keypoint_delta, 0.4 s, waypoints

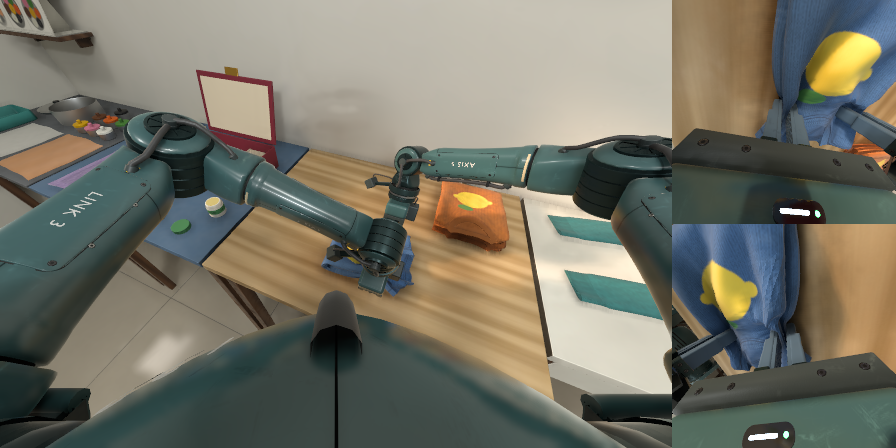R 137 470 356, -15 93 -34, 38 37 85, 9. L 95 470 254, 12 96 26, 38 -29 88, 8. Base. Head 0 49. Camera 1288, 0 75 66, 100 0 0

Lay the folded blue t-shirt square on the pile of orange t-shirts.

R499496499504501504501498496 L499497502498501494501498502 B500500500
